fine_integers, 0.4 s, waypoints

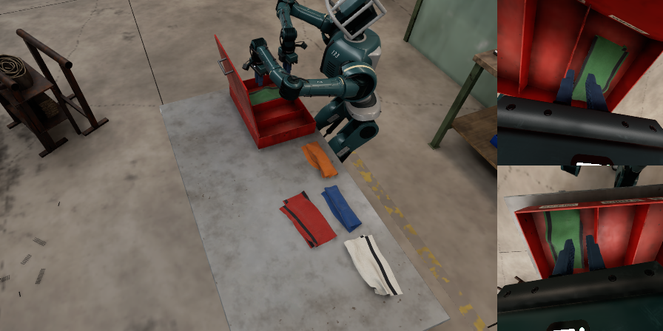R 327 -53 190, 0 0 -100, -49 87 0, 20. L 474 29 189, 0 0 -100, 48 -88 0, 20. Base. Camera 505 1471 1319, 2 -62 -78, -100 1 -3
32741,-5336,18955,7936,-30393,32,2037,47385,2924,18931,30445,7746,-41,2014,0,0,0

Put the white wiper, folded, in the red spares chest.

32728,-5310,18900,7929,-30417,53,2037,47370,2962,18871,30439,7745,-43,2014,-1566,4307,0
